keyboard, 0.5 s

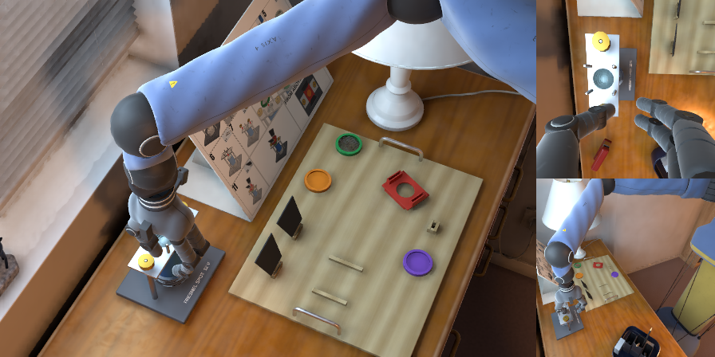R -188 1282 761, 0 100 0, 89 0 -46, 32, tips 0 -28 176, 15 27 178, -15 26 178. Base. Camera 2222, -1 81 58, 100 1 0

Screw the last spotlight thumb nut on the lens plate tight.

> a41 r4 w5
